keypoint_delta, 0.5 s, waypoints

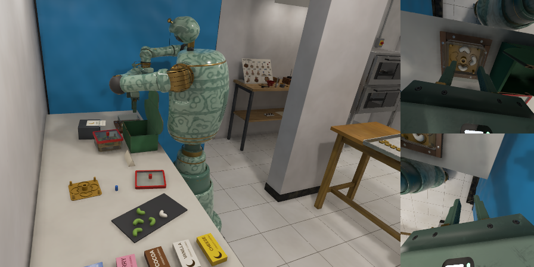R -331 496 1875, -1 100 0, -79 0 62, 31. L -351 589 1620, -1 100 0, 34 1 -94, 49. Base. Camera 715, 4 40 91, 99 -10 0

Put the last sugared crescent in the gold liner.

R500500499500500501500499501 L472494341501499499501500499 B500500500
